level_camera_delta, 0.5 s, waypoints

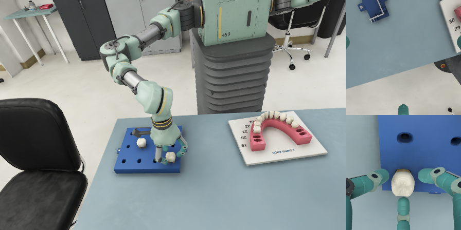R -85 568 447, 0 100 0, 52 0 86, 45, tips 0 -30 147, 27 16 147, -26 15 147. L 595 338 468, 0 100 0, -100 0 -9, 142, tips 0 82 147, 71 -41 147, -71 -41 147. Base. Camera 628, -9 65 75, 99 13 0

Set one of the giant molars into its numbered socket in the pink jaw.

R502503500500500500490t500505500i496498500m503498500 L500500500 B500500500
